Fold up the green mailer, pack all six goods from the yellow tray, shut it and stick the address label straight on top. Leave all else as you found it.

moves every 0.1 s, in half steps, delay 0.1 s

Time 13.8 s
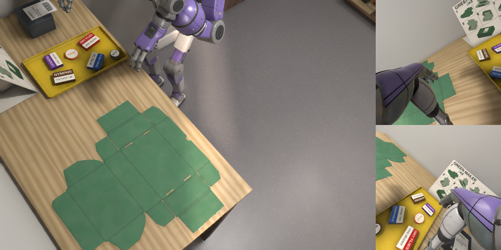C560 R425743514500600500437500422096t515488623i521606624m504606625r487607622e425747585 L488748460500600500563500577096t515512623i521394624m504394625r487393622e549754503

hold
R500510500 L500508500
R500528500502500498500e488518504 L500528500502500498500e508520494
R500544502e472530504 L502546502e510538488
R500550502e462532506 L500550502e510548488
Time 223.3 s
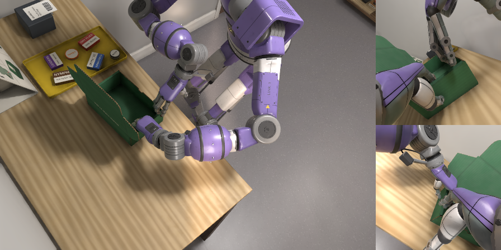C560 R517772427510599509426514434096t516488623i521604625m504607626r488607622e486737498 L493789407478595524564532430006t516461623i521440625m504440626r488439622e587743391

hold
hold
hold
hold
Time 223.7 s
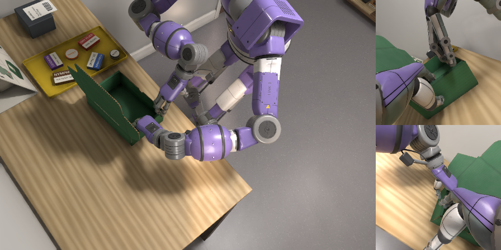C560 R517772427510599509426514434096t516488623i521604625m504607626r488607622e486737498 L493789407478595524564532430006t516461623i521440625m504440625r488439621e588743391

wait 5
R496506502
R492514506e488494510
R494518504e486488508
R496516500e492490504
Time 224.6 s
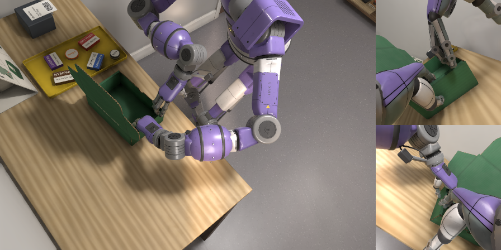C560 R516774428510599509426514434096t516488623i521604625m504607626r488607622e485736499 L493789407478595524564532430006t516461623i521440625m504440625r488439621e588743391

R498516500e494492502
R500518500e494492502
R500522502e494494502
R500526502e496496504
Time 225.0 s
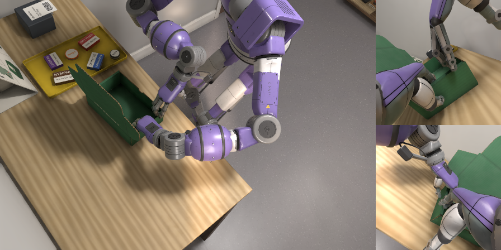C560 R516776427509599508426512434096t516488623i521604625m503605625r488607622e483734499 L493789407478595523564532430006t516461623i521440625m504440626r488439622e588744391

R500526502m501502501e498502504
hold
Rm502504502
hold
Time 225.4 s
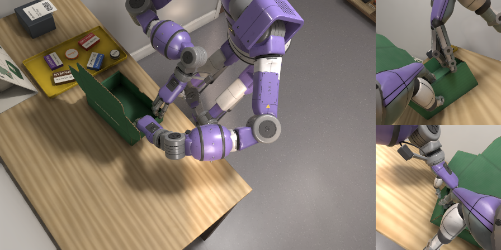C560 R516777427507600506426509434096t516488623i521604625m503604624r488607622e483732499 L493789407478595523564532430006t515461623i521440625m504440626r488439621e588744391

hold
Rm502505502
hold
Rm502506502
hold
Rm503507502
Rm503507501
hold
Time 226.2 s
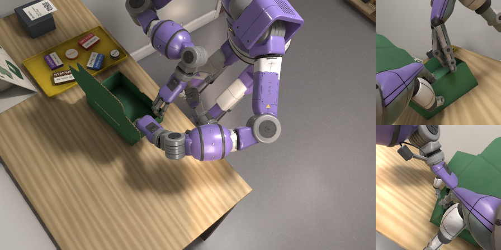C560 R516776427506600506426509434096t516488623i521604625m504604626r488607622e483732499 L493789407478595523564532430006t515461623i521440625m504440625r488439621e588744391

R498524502m502508500
hold
Rm502509500
Lt502493498i499504499m500502499r500501500
hold
Rm502510500
Rm502510499
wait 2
Rm502510499
Rm502511500
hold
Rm502511500
Rm502511499
hold
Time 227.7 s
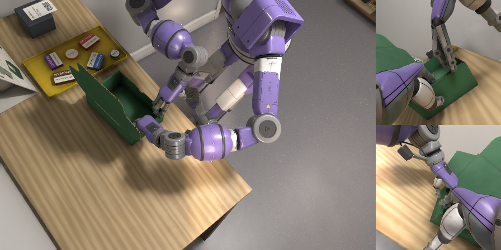C560 R516776427506600506426509434096t516488623i521604625m504606625r488607622e483732499 L493789407478595523564532430006t515461623i520440625m504440625r488440622e588743391

Rm502512499
hold
Rm502512499
hold
Rm502512498
hold
Rm502513498
hold
hold
hold
hold
hold
hold
hold
Rm502513499
hold
hold
hold
hold
Rm502514499
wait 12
Rm503514498
Lt502492497m500501500r500501500
hold
hold
hold
hold
Rm502514497
hold
hold
Rm502514498
hold
hold
hold
hold
hold
hold
hold
hold
R496502500m502514499 Lt503488496i500505499m500502499r500502499
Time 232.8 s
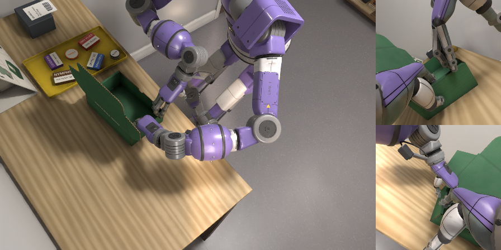C560 R516776427507600506426509434096t516488623i521604625m504607625r488607622e483732499 L493789407478595523564532430006t515461623i520440625m504440626r488440622e588743391

R496482500e490476498 Lt504477490i500512496m500505497r500503499
R498464498m500502500e486454492 Lt505467482i500520492m500510496r500505498
R494454504t499504502i500497501m498487502r500497500e482448498 L498500498500502500500i499521491m500510495
R462470526500502498500t500506502i500498501r500495500e466466532 L488500490500514500500t504469482i498522491m501511496
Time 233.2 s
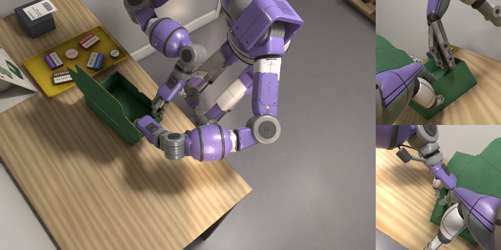C560 R516773427509599509426513434096t515488623i521604625m506620624r488607622e481727498 L493789407478595524564532430004t517458622i521439626m504440625r488441621e588743391

R426492550500504500500t500512503i500496501m499488501e452486568 L476500484500524500500t503476488i499517494m501508497r500503499
R410502562500504500500t500501500i500499500m500492500e450496586 L480500490502518500500t501492497i502507498m500502499r501500500
R408502564500504500500t500505501i500498501m500497500e456494592 L494494498t499501500i503501500m500499500r500497501
R412500562500506502500t500495499i501501500e464494592 L502464500t498501500i501500500m500498500r500496501
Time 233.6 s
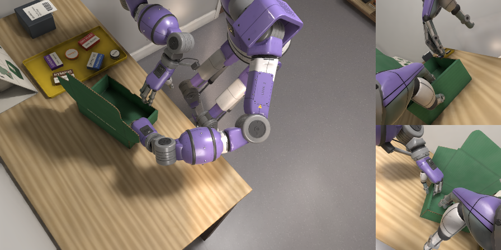C560 R502769436510599508424513436090t515497626i520600626m504604626r488602622e472722510 L489789405481595527555533423003t519458622i520438626m504442625r488444620e579745391

R414500560500506502500t500497499m500499500e472494588 L502432498t499501500i501499500m500498500r500497500
R410504562500506502500e476492592 L500418500t499501500i501498500m500497500r500497500
R406502564498506502500e482490596 L502418500500498500500t499504500i501496499m500494500r500494500
R408500564498506502500e490488592 L518442492498488498500t499513501i500491499m500490500r500493500
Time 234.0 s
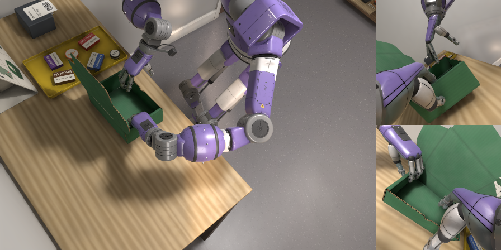C560 R482769450509599507422511439094t515493624i521601626m504602626r488602622e465721530 L490777404481595527555533423011t517463623i522436626m504438625r488438621e580740389

R410502562500506502500e496490586 L538470486496476494500t498522500i500485498m500486500r500487500
R412502560500506502500e500488580 L548484484496470494500t499524500i499482499m500484500r500481499
R408504560500506502500 L548486482496470494500t499521500i499484500m500483500r500480500
R408506546498508504500 L544486484496470494500t500517501i499485501m500482500r500482500
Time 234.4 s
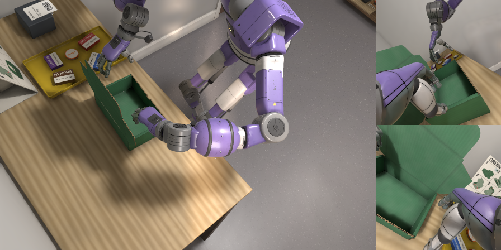C560 R462769463508600506419510442094t515492624i521601626m504602626r488602622e464718550 L496768402481596521567528431046t515483624i522421625m504424626r488424622e592732386

R404512530498510504500 L544486484496470494500t500517501i500485501m500482500r500483500
R400520506498514506500 L546484482496470494500t500516499i500484499m500482499r500484500
R398524488496516506500e498508476 L546484482494470492500t500513498i500489498m500487499r500490500
R400526478496516506500e496508460 L546486484494472492500r500493500
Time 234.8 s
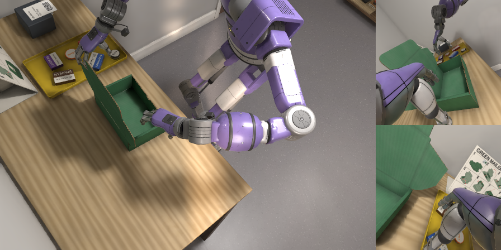C560 R441772470506600504415507449094t515492624i521601626m504602626r488602622e464718556 L506764398481597513582523448090t515505625i521400626m504401626r488401622e607718384

R396530476496518508500e496510450 L542486486496472494500m500497500r500496500
R402538476496516508500 L526492492498484496500
R412538478496514506500
R448526484498510504500 L500502498500500500500
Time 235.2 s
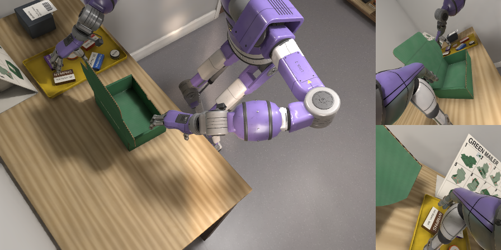C560 R418778465502600501409502459094t515492624i521601626m504602626r488602622e464721546 L515761395484599506591517463096t515513623i521398625m504393625r487393622e615699386

R482510492
hold
hold
R500524504
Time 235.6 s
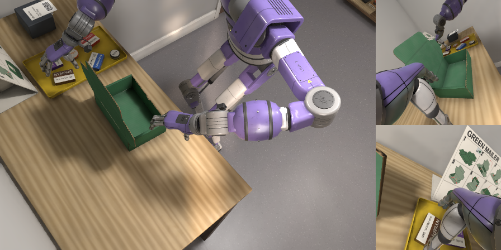C560 R411782463501600500407501463094t515492624i521601626m504602626r488602622e464723541 L515762395484598506591517463096t515513623i521398625m504393625r487393622e615699386

R500546508
R500550506 L500500500
R500542502
R502534500
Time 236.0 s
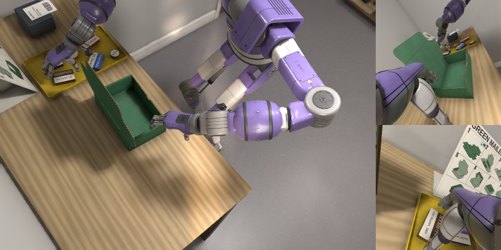C560 R411789464500600500407500463094t515492624i521601626m504602626r488602622e465726541 L515762395484599506591517463096t515513623i521398625m504393625r487393622e615699386

R502524498
R500514500
hold
hold
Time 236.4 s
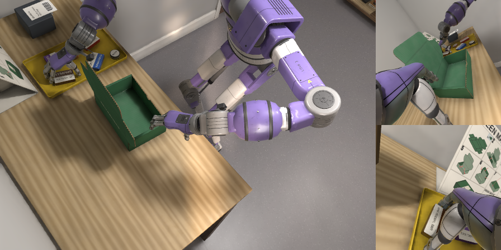C560 R412795464500600500407500463094t515492624i521601626m504602626r488602622e466729540 L515762395484599506591517463096t515513623i521398625m504393625r487393622e615699386

Rt500504501m500498500r500498500
Rt500510501i500495500m500492500r500493500
Rt500513500i500491500m500489500r500489500
Ri500490500m500489500r500489500
Rt499501499i500492499m500495500r500496500
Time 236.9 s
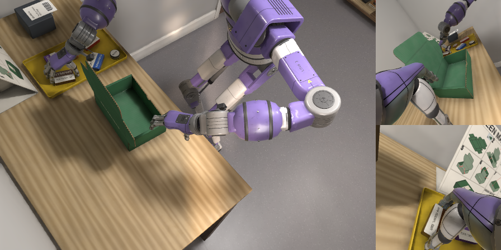C560 R412795464500600500407500463079t516501625i521596626m504595626r488595622e466729540 L515762395484599506591517463096t515513623i521398625m504393625r487393622e615699386

Rt499503501i500502500m500501500r500501500
Rt500512501i500501501m500500499r500501500
Rt501520501i499497501m500498500r500498500
R500498500t501517500i499492501m500495500r500498500
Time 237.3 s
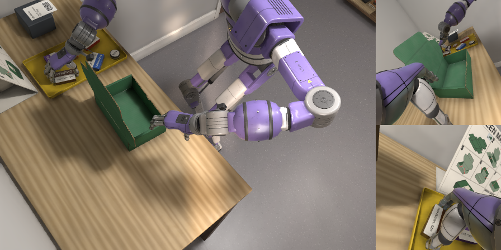C560 R411795464500600500407500463076t515503625i521594626m504593625r488593622e466729540 L515762395484599506591517463096t515513623i521398625m504393625r487393622e615699386

R500486500i500490501m500493500r500497500e496486502
R500468500
R500448500r500496500 L500500500
R500438498t499515500i500492501
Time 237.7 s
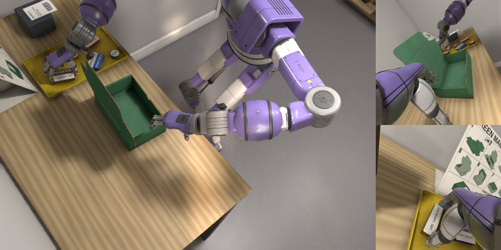C560 R411791464500600500407500463073t516505625i521593626m504593625r487593622e466727541 L515762395484599506591517463096t515513623i521398625m504393625r487393622e615699386

R500456500i500492500
hold
hold
hold
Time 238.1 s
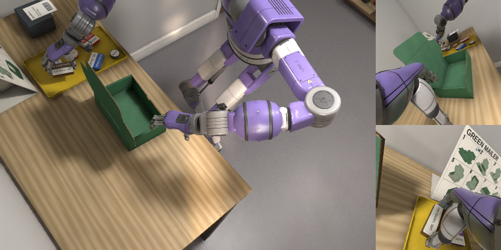C560 R412783464500600500407500463073t516504625i521593626m504592625r487592622e464723542 L515762395484599506591517463096t515513623i521398625m504393625r487393622e615699386

R532472500500496500500
R568448504500492500500
R588452508500492500500e496476542
R600470506500494500500
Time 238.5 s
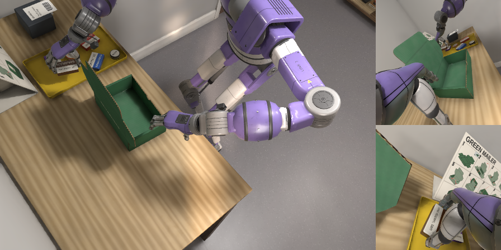C560 R419777465500600500408500460073t516504625i521592626m504592625r487592622e464721547 L515762395484599506591517463096t515513623i521398625m504393625r487393622e615699386

R606478506500494500500
R604482506500494498500
R602484498502494498500e500498502
R596488484502494498500e498500480
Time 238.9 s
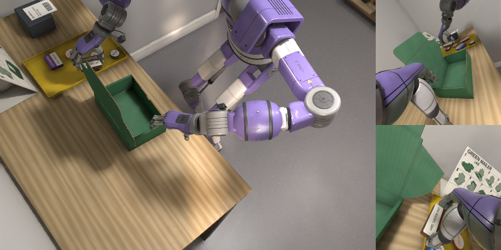C560 R441772466499600499410499456073t516504625i521592626m504592625r487592622e464720554 L515762395484598506591517463096t515513623i521398625m504393625r487393622e615699386

R584492456500494498500e496504452
R572496432500492498500e496506426
R562498416502492498500e502508408
R560500408502492500500t498516499i500493501m500495500e508508400
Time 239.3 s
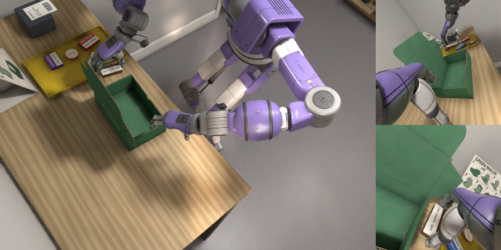C560 R460770458500600499412500452073t516504625i521592626m504592625r487592622e464721544 L515762395484599506591517463096t515513623i521398625m504393625r487393622e615699386

R558500408500492500500e516506402
R558502408500492500500e522506404
R558500408498494500500e528502406
R558502408498494500500e534502408
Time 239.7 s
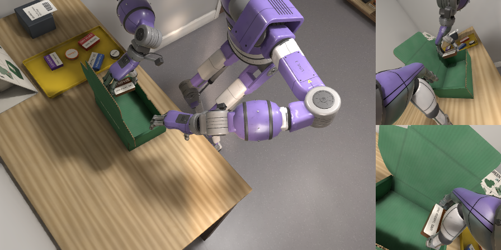C560 R473770438500600501415501447073t515504625i521593626m504593625r487592622e467722522 L515762395484599506591517463096t515513623i521398625m504393625r487393622e615699386

R554510414498492500500e540506416
R548526426e542514430
R534550448498496500500e536524454
R518572472e528536476
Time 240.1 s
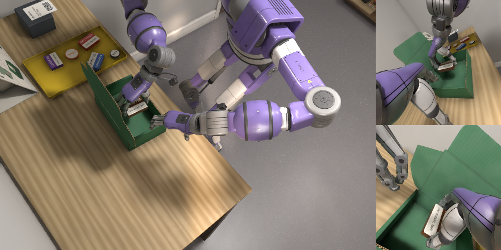C560 R485772419500600500418501443073t515504625i521593626m504593625r487592622e476723504 L515761395484599506591517463096t515513623i521398625m504393625r487393622e615699386

R506580490e520540492
R502578498e520550502
R498562502e520552508
R500546502t500512500i500495500m500496500
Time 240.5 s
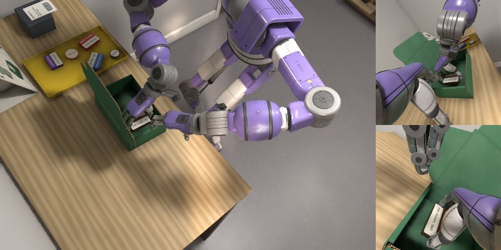C560 R487789415500600500418500442073t515504625i521593626m504593625r487592622e481732501 L515762395484599506591517463096t515513623i521398625m504393625r487393622e615699386

R500526502t500504500i500498500m500499500r500499500
Rt500499500i500501500m500501500r500501500
Rt500499500i500502500m500502500r500502500
Rt500499500i500502500m500502500r500502500
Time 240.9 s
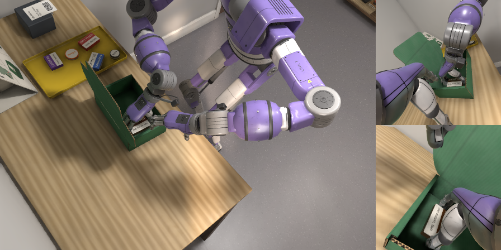C560 R487795415500600500419500442075t515503624i521593626m504593625r487593622e483737502 L515762395484599506591517463096t515513623i521398625m504393625r487393622e615699386

Rt500498500i500502500m500503500r500503500
Rt500496500i500504500m500504500r500504500
Rt500495500i500503500r500504500
Rt500496500i500501500
